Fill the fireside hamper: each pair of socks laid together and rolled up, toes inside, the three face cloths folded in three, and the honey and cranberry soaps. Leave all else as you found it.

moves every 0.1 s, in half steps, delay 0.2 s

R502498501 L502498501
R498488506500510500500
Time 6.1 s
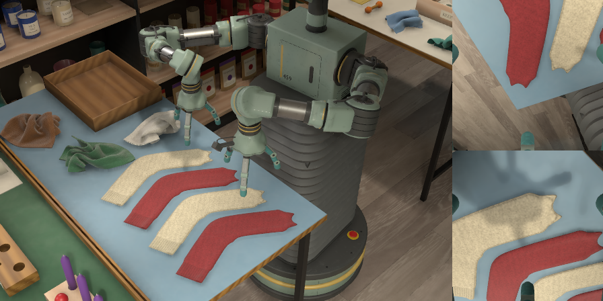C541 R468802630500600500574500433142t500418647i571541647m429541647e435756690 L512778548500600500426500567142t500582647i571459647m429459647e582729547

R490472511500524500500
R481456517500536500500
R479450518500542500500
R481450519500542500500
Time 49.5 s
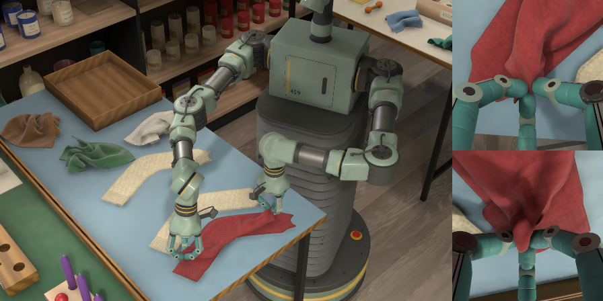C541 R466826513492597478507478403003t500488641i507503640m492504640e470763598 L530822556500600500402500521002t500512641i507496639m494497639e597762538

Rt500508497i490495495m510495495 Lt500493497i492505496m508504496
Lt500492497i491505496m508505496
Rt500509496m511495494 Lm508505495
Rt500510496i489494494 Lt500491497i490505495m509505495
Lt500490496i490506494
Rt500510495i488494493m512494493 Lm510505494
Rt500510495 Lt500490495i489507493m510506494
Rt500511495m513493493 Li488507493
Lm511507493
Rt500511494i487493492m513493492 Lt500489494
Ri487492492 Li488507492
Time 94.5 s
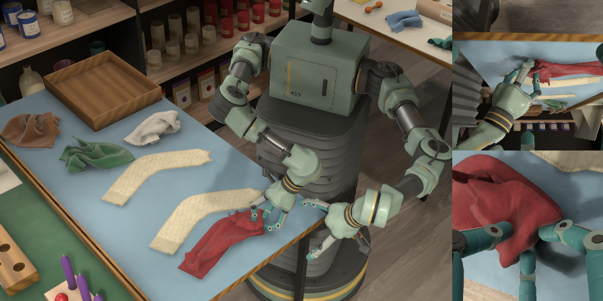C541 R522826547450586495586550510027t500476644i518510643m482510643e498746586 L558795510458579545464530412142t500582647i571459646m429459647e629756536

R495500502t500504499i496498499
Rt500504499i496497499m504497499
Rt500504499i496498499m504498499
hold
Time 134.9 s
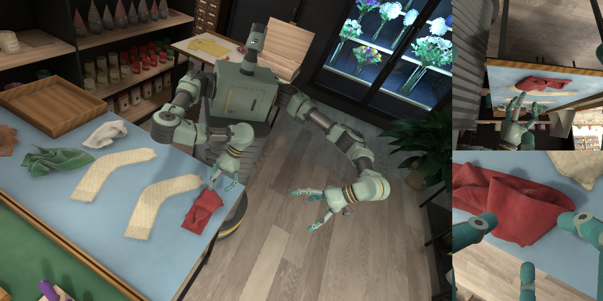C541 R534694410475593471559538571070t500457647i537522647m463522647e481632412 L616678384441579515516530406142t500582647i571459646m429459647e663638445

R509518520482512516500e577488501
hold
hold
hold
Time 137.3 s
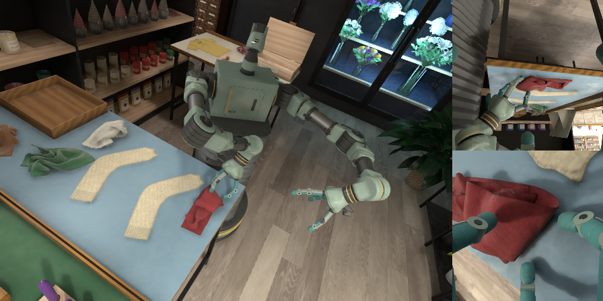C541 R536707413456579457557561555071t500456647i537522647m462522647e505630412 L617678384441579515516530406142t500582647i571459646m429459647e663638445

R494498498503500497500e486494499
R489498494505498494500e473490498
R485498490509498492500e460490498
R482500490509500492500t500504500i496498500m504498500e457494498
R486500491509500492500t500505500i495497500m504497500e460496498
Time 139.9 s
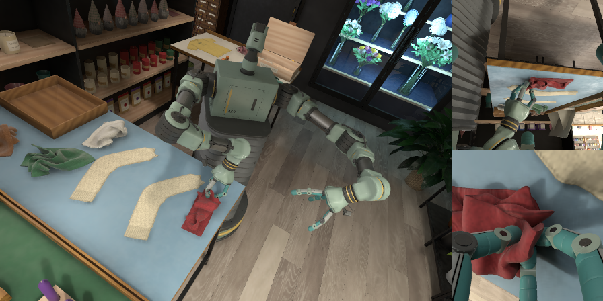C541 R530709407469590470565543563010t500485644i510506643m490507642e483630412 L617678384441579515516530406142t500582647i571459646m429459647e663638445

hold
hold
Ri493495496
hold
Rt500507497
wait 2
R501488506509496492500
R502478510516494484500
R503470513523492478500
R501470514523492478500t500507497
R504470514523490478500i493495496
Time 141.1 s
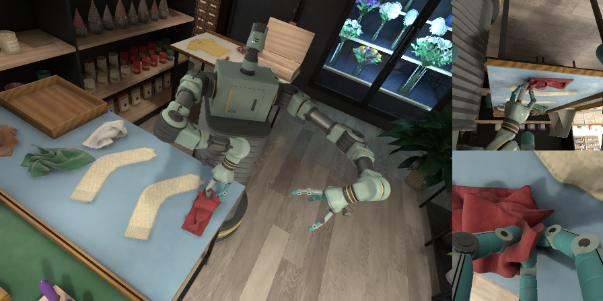C541 R530708408473593474565537566009t500485644i509506643m491507643e480630412 L617678384441579515516530406142t500582647i571459646m429459647e663638445

R504470514523492478500m507495496
R505472512525492476500
R504476511528492476500
R504478511530492476500
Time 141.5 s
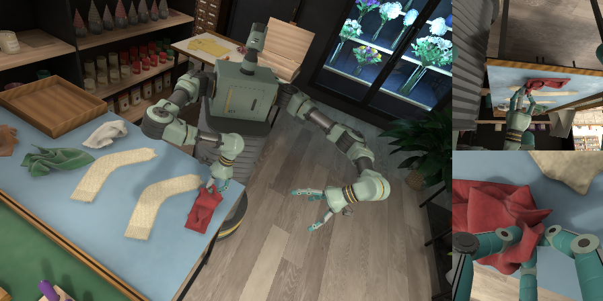C541 R531703410488598487565518574009t500486644i509506644m491507643e470631415 L616677384441579515516530406142t500582647i571459646m429459647e663638445

R502480510530492476500
R502478510530492476500
R503480513530492476500
R504478511530492476500
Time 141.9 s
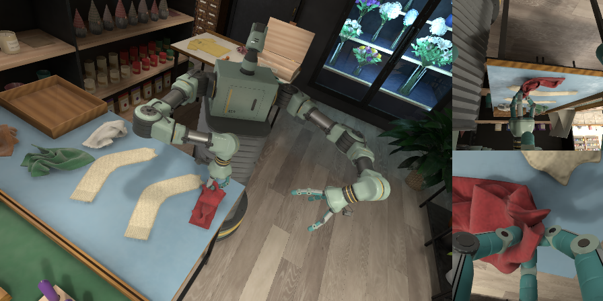C541 R533699412503600505563495578009t500486644i509506644m491507643e461634418 L616677384441579515516530406142t500582647i571459646m429459647e663638445

R502482510530492476500
R500486500530492476500
R495492493531494479500
R493494486529494480500
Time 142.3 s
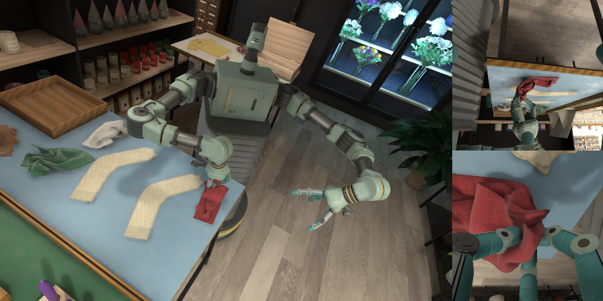C541 R534696415517596524556471578009t500486644i509506644m491507643e456638420 L616677384441579515516530406142t500582647i571459646m429459647e663638445

R493496484531494481500i493495496
R493496484529494480500
R493496484529494480500
R494496485528494482500m507494496
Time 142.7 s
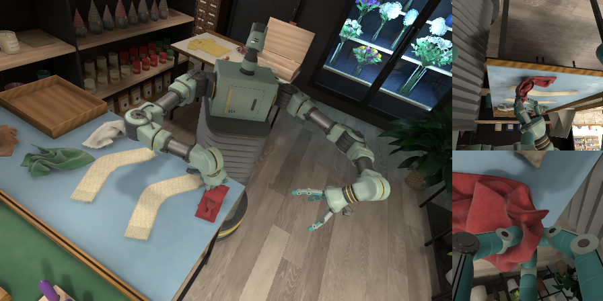C541 R533695413526588540549452573009t500486644i509506644m491507643e455642421 L616677384441579515516530406142t500582647i571459646m429459647e663638445

R494496485530492483500t500507497
R494496485530492483500
R493496486528494482500i492494495
R495496491519496487500
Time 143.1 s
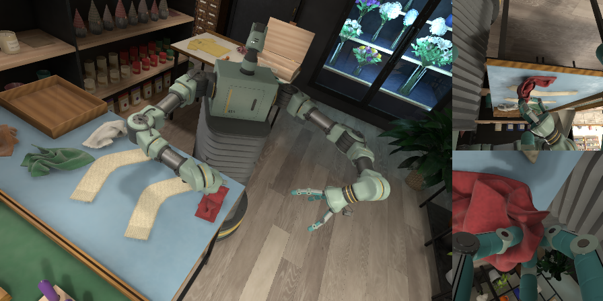C541 R532694410535573559538432562008t500486644i509507644m491507644e457646420 L616677384441579515516530406142t500582647i571459646m429459647e663638445

hold
hold
hold
hold
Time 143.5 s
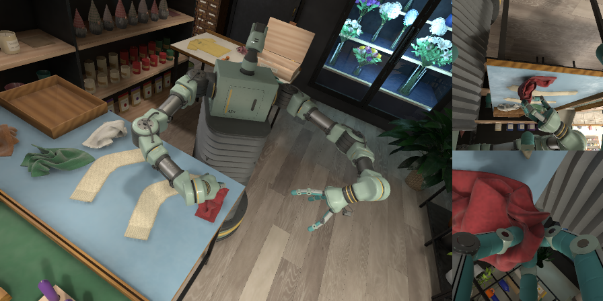C541 R532693408539561569530421554008t500486644i509507644m491507644e461648419 L616678384441579515516530406142t500582647i571459646m429459647e663638445

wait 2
R499498502
R497500497501500498500
R496500492504498498500
R495500491
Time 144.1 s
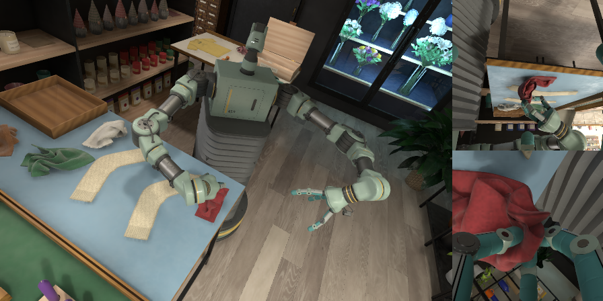C541 R532693408539561569530421554008t500486644i509507644m491507644e461648419 L616678384441579515516530406142t500582647i571459646m429459647e663638445

R496498489504498498500
R495498491504498498500
R495498491504498498500
R495498491504498498500
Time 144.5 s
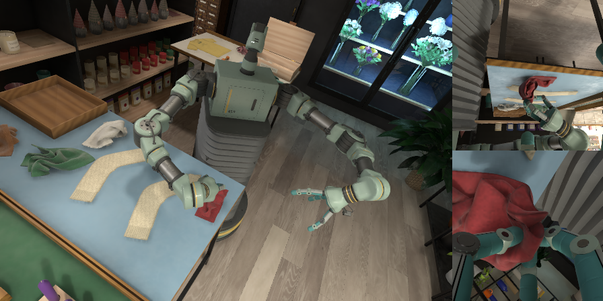C541 R531694406538560571529420552008t500486644i509507644m491507644e463648418 L616678384441579515516530406142t500582647i571459646m429459647e663638445

R495500488
R495500488504498498500
R495500491
R495498491504496498500
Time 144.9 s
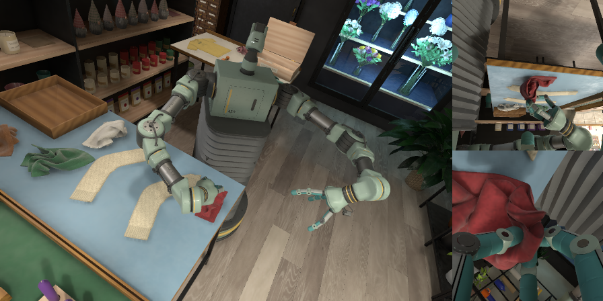C541 R530694404538557573527418550008t500486644i509507644m491507644e465647417 L616677384441579515516530406142t500582647i571459646m429459647e663638445

R495498491
R495500491504496498500
R495500491
R495498491503498497500
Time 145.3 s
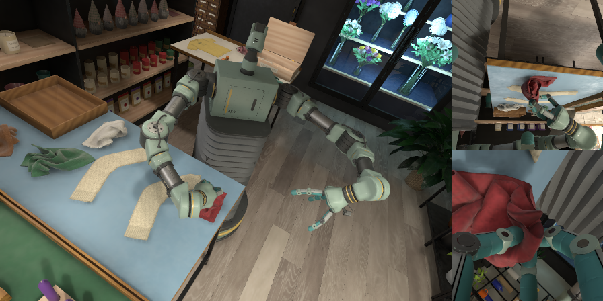C541 R529694401538555574526417549008t500486644i509507644m491507644e469647416 L616677384441579515516530406142t500582647i571459646m429459647e663638445

R496498492
R495500493500500500500
R495502493497500503500
R495504493496498502500
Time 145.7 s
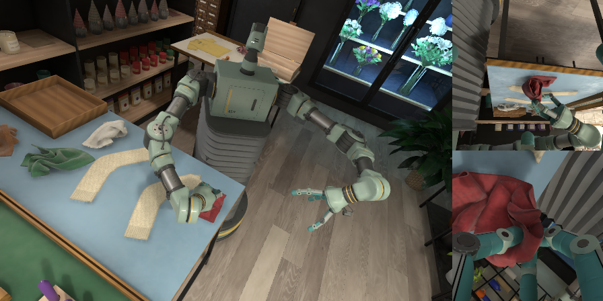C541 R529694399537554576524416548008t500486644i509507644m491507644e473646415 L616678384441579515516530406142t500582647i571459646m429459647e663638445

R495504493496498502500
R495504493
R495504493496500502500
R495504493
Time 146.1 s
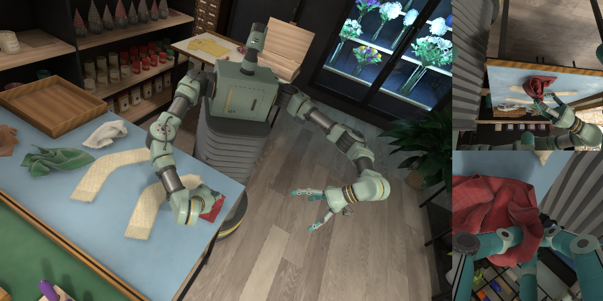C541 R528695397536555575524417549008t500486644i509507644m491507644e475646414 L616677384441579515516530406142t500582647i571459646m429459647e663638445

R495502493496500502500
R495502493
R497504495496498502500
R494504495
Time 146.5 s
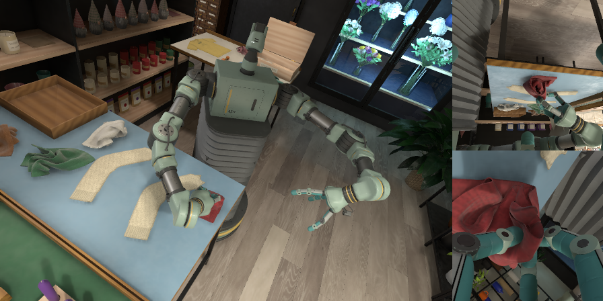C541 R527696394536557574525418551008t500486644i509506644m490507644e477646413 L616677384441579515516530406142t500582647i571459646m429459647e663638445

R494504495494498501500
R495504496492500504500
R497506497489498504500
R496506499488498505500
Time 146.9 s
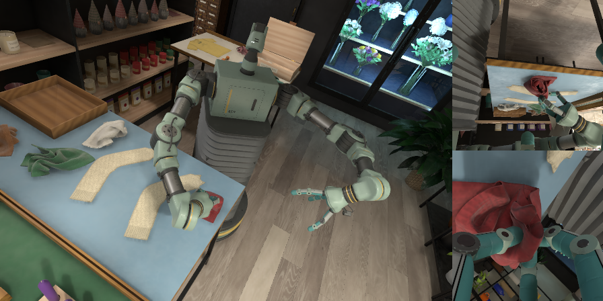C541 R526697392534559573525419553008t500486644i509506644m490507644e479645413 L616678384441579515516530406142t500582647i571459646m429459647e663638445

R497506497488498505500
R497506497488500505500
R497508497488500505500
R494508498488500505500
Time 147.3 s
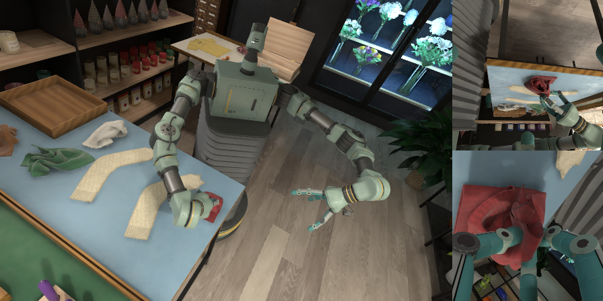C541 R525699391532565569527424559008t500486644i509506644m490507644e478644413 L616677384441579515516530406142t500582647i571459646m429459647e663638445

R497506497488498505500
hold
hold
Rm508494495
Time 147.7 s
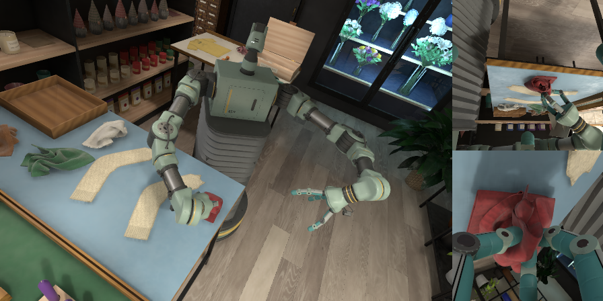C541 R525701389529571564529429564008t500486644i509506644m491507644e476644413 L616677384441579515516530406142t500582647i571459646m429459647e663638445

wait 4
R498498506
hold
R499498507
hold
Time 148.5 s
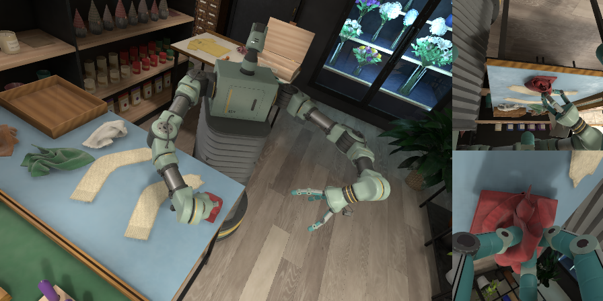C541 R525701389528572563530431566008t500486644i509506644m491507644e476644414 L616677384441579515516530406142t500582647i571459646m429459647e663638445

hold
R499498504
hold
R497498500499500502500
R495500496496500502500
R496500492495500503500
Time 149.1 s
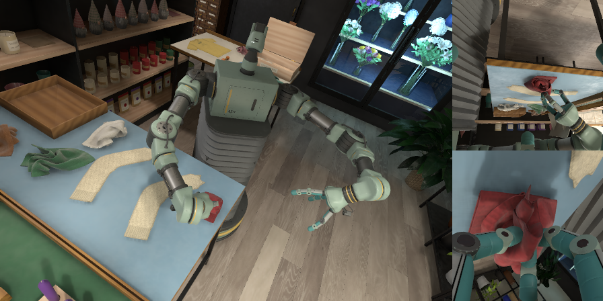C541 R525702390528572563530431566008t500486644i509506644m491507644e475644414 L616677384441579515516530406142t500582647i571459646m429459647e663638445

R496500492493500502500
R496498492493500502500
R496498492
R496500492493500502500
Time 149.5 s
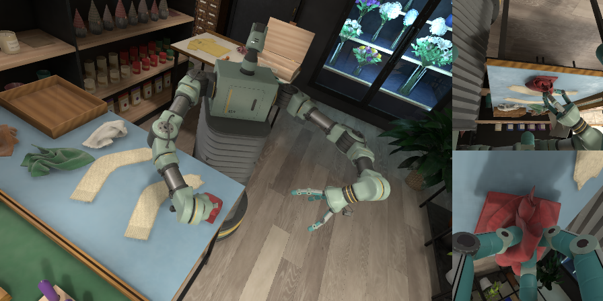C541 R524702387527574561531433568008t500486644i508506644m491507644e476643413 L616678384441579515516530406142t500582647i571459646m429459647e663638445

R495502493492500504500
R497504495489500504500
R497504495488500505500
R497506495486500507500
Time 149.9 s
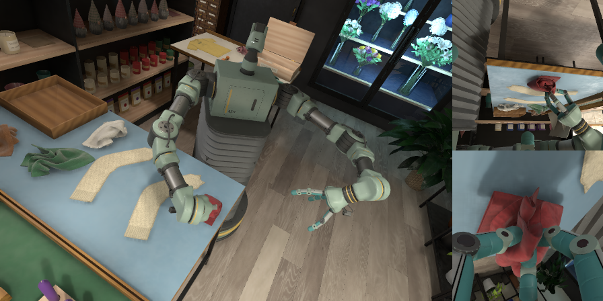C541 R524703385526577558532437571008t500486645i508506644m491507644e476643413 L616678384441579515516530406142t500582647i571459646m429459647e663638445

R497506495486500507500
R497504495485500506500t500508497
R497502497
hold
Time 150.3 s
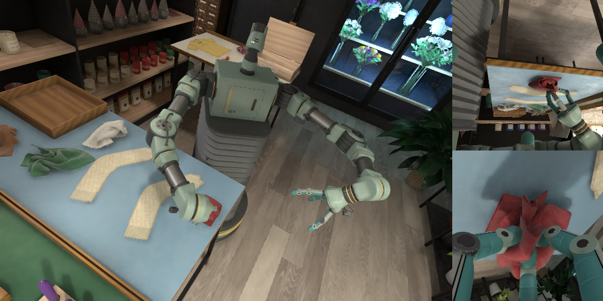C541 R523704383523583551534444575008t500486645i508506644m491506644e475642414 L616677384441579515516530406142t500582647i571459646m429459647e663638445

hold
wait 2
R500498503499500502500
R500496503492500504500t500506497i495496497m505496497
R499496502484500507500t500499500i502500501m498500501
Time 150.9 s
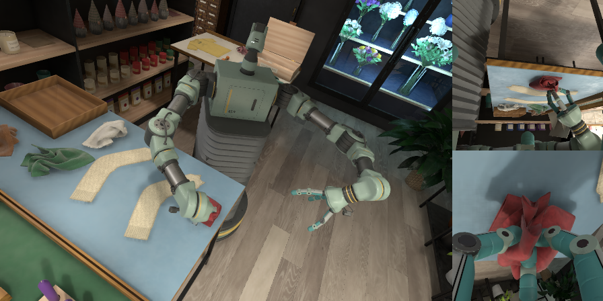C541 R523705383522585549535447577008t500486645i508506644m491507644e473641414 L616678384441579515516530406142t500582647i571459646m429459647e663638445

R497496503480500509500t500494501i509503502m492503502
R496498502477500509500t500494501i510504503m491504503
R499498502477500509500t500495501i509504502m492504502
R497498500475500511500t500496500m493503502
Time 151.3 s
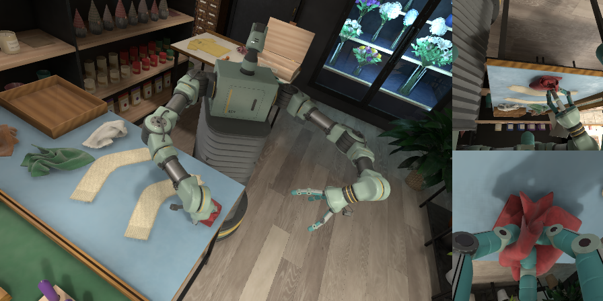C541 R523705382518590540537456582017t500482646i513508645m487508645e470640415 L616677384441579515516530406142t500582647i571459646m429459647e663638445

R499498502474500512500t500495500i505503500m490505501
R499498502471500513500
R500498503471500513500m493503500
R500498503471500513500t500497500i503502500m494503500
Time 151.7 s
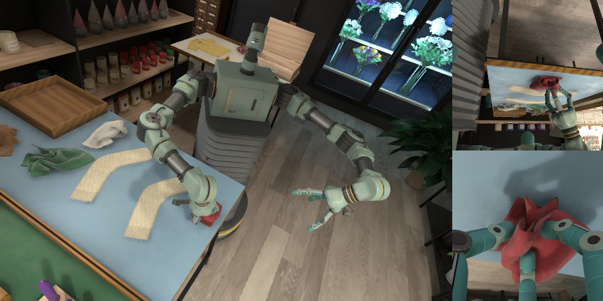C541 R522705382511596526539472588033t500476646i520512646m477513647e466638416 L616678384441579515516530406142t500582647i571459646m429459647e663638445

R499500504473500511500t500495500i505503500m493504499
R499498504475500511500t500495500m494503500
R499498504478500511500
R500496503480500509500
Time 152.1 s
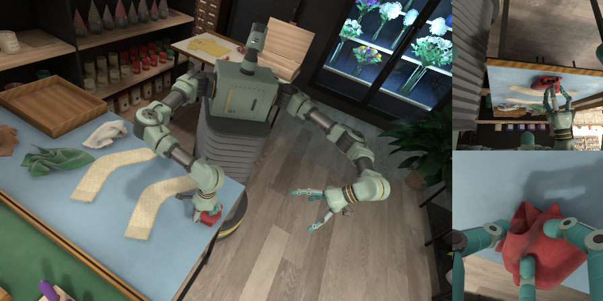C541 R522705381504599510541489591043t500472647i524514646m472516647e463636417 L616677384441579515516530406142t500582647i571459646m429459647e663638445

R500498503480500509500m497502500
R500496503480500509500t500504499i495497499m504498499
R499498504486500507500t500508498i491495497m510494497
Rt500511497i487492495m515491496
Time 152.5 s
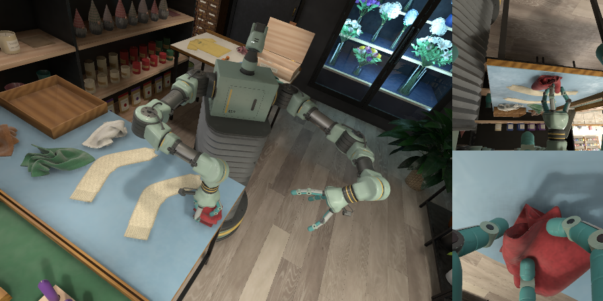C541 R522705381498600495541506591050t500469647i527515646m468519646e462635417 L616677384441579515516530406142t500582647i571459646m429459647e663638445

Rt500507498i491495497m510494497
Rt500503500i497498500m504498500
Ri501501502m499501502
Rt500499501i502501502m498501502
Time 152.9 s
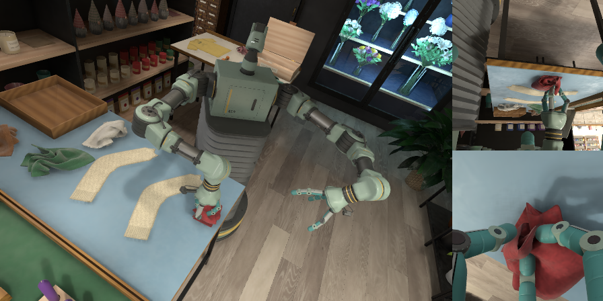C541 R522705381495599491541510591025t500479644i516509643m480512644e462634417 L616678384441579515516530406142t500582647i571459646m429459647e663638445

Rt500499501m498501501
Ri501501501
Ri501501501m498501501
R500496500i502501501
hold
R500496500t500499501
hold
R499498502
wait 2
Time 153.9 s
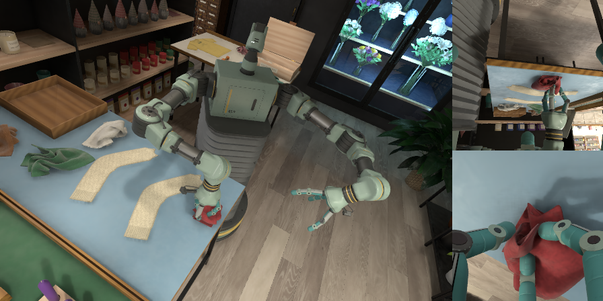C541 R522705381495599491541510591031t500477646i519511646m477513646e462634417 L616677384441579515516530406142t500582647i571459646m429459647e663638445

R499482502m499501501
R499466502t500497500i504502501m497502501
R499452502t500492500i508505501m495503501
R500452503t500491500i509505501m495503500
R500450503
R499452504
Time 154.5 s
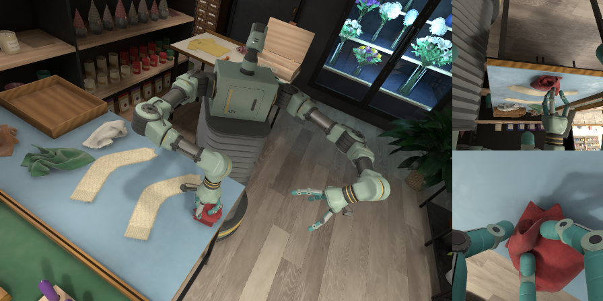C541 R522701381495599491541510591038t500474647i522512646m475515647e462631418 L616678384441579515516530406142t500582647i571459646m429459647e663638445

R503456513503500497500t500491500i509505500m492504500
R505464519505500497500t500489500i509506500m491505500
R508468525509500495500t500491500
R510468526511500496500
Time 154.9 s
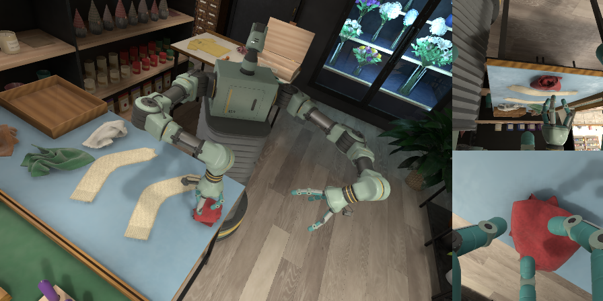C541 R522692381496600491541510591052t500466647i530517647m470517647e462626418 L616678384441579515516530406142t500582647i571459646m429459647e663638445

R511468527509500495500
R510470526509500495500
R505480519
hold
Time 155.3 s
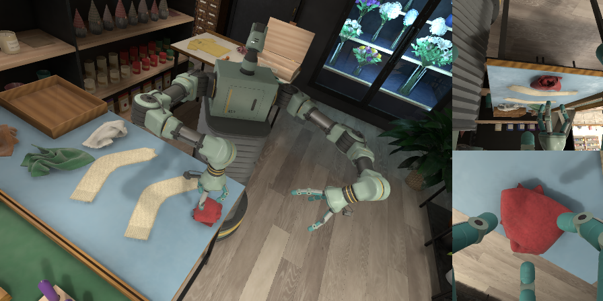C541 R524687386499600497541504591069t500457647i537522647m463521647e462624419 L616677384441579515516530406142t500582647i571459646m429459647e663638445

R499496504
hold
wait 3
R500500503500516500500t500494500i505503500m495503500
R502502501500530500500t500486500i513507500m488507500
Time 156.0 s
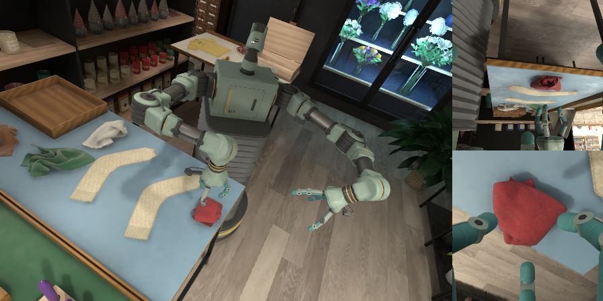C541 R525685388500600500541500591070t500457647i537522647m463521647e461623419 L616678384441579515516530406142t500582647i571459646m429459647e663638445

R503504503500540500500t500479500i519511500m481511500
R504504501500540500500t500477500i521512499m480512500
R503504503500540500500i514508499
R503506503500540500500
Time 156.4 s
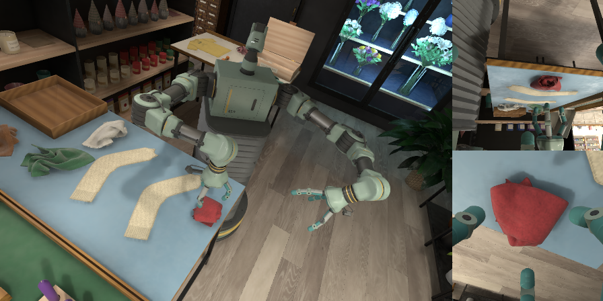C541 R526685388500600500556500583103t500440647i551530648m449529647e461624419 L616677384441579515516530406142t500582647i571459646m429459647e663638445

R503504503500542500500
R503504503500542500500
R502504501500542500500
R503506503500540500500
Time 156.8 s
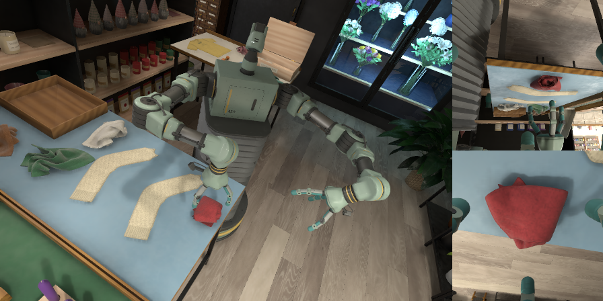C541 R526686388500600500576500565126t500428647i561536647m439536647e462626418 L616677384441579515516530406142t500582647i571459646m429459647e663638445

R503504503500540500500
R504504501500540500500
R503504503500540500500
R503504503500540500500
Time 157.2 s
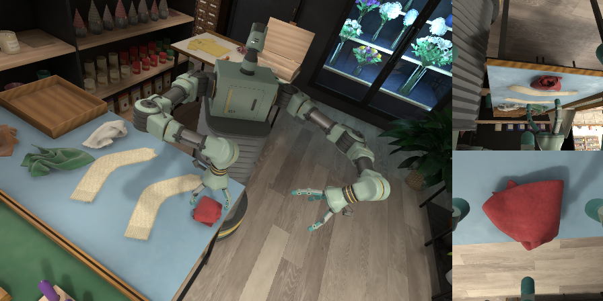C541 R527688388500600500590500544126t500428647i561536647m439536647e463628418 L616678384441579515516530406142t500582647i571459646m429459647e663638445

R503504503500540500500
R502504501500540500500
R503504503500540500500
R503504503500542500500
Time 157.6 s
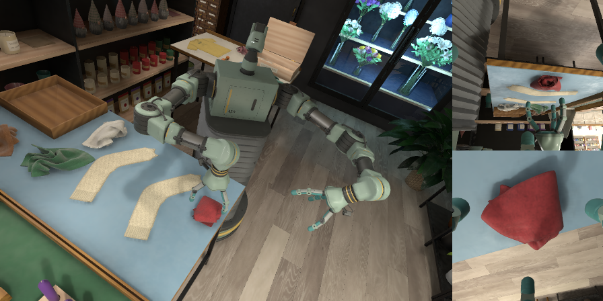C541 R528689388500600500598500519126t500428647i561536647m439536647e463630417 L616677384441579515516530406142t500582647i571459646m429459647e663638445

R503504503500542500500
R502504501498540499500
R502504501498540499500
R502504501500540500500
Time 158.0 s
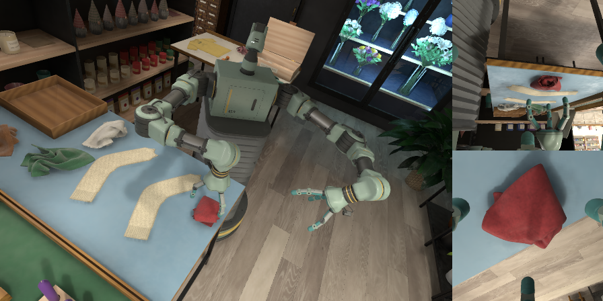C541 R529690388500600500600500493126t500428647i561536647m439536647e464633417 L616678384441579515516530406142t500582647i571459646m429459647e663638445

R503504503500540500500
R503504503500538500500
R502502504500526500500
R500500503
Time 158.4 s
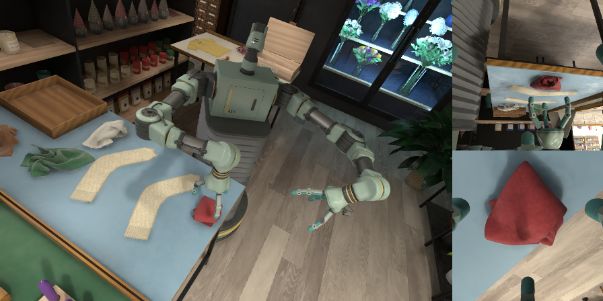C541 R529691388500600500595500468126t500428647i561536647m439536647e464635417 L616677384441579515516530406142t500582647i571459646m429459647e663638445

hold
hold
R499500502
R499504502
R499510502
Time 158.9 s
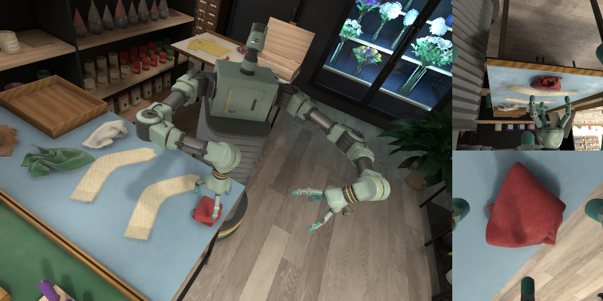C541 R529692388500600500592500461126t500428647i561536647m439536647e465636416 L616677384441579515516530406142t500582647i571459646m429459647e663638445

R499512502
R499512502
R499510502
R497510503
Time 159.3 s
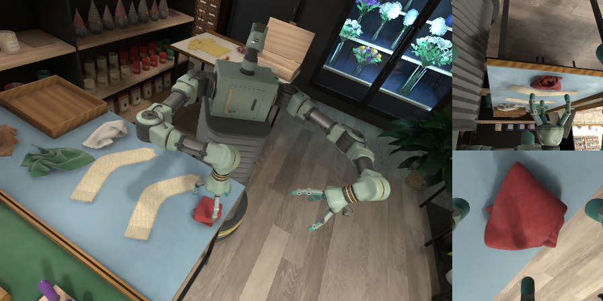C541 R529694388500600500592500461126t500428647i561536647m439536647e465637416 L616678384441579515516530406142t500582647i571459646m429459647e663638445

R497512503
R497512503
R499512502
R499510502
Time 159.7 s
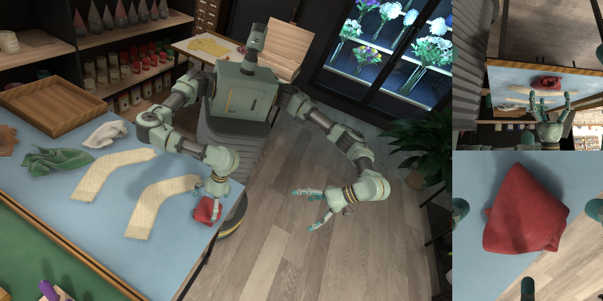C541 R529696388500600500592500461126t500428647i561536647m439536647e465639416 L616677384441579515516530406142t500582647i571459646m429459647e663638445

R499512502
R499512502
R499512502
R500510503
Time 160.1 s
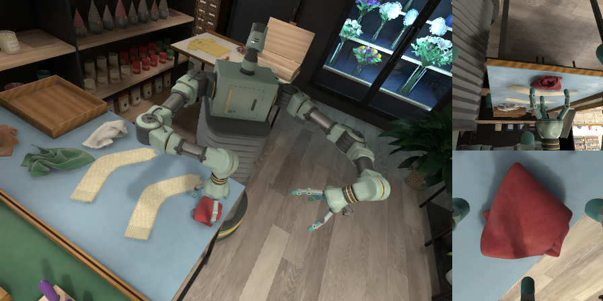C541 R529699388500600500592500461126t500428647i561536647m439536647e465641417 L616677384441579515516530406142t500582647i571459646m429459647e663638445

R500510503
R500510503
R499512502
R499512502
